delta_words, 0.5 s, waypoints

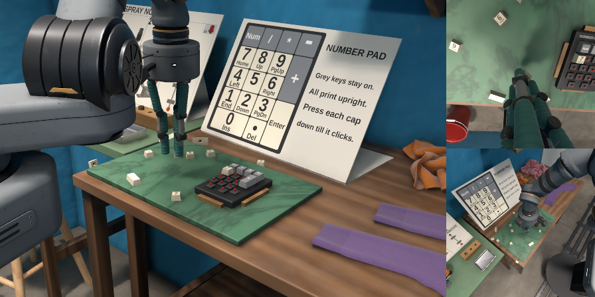R -91 344 860, -1 100 0, 99 1 17, 18. Camera 1197, 0 37 93, 100 -1 0

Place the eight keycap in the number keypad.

R right 101 down 2 near 47 ccw 36 close 4
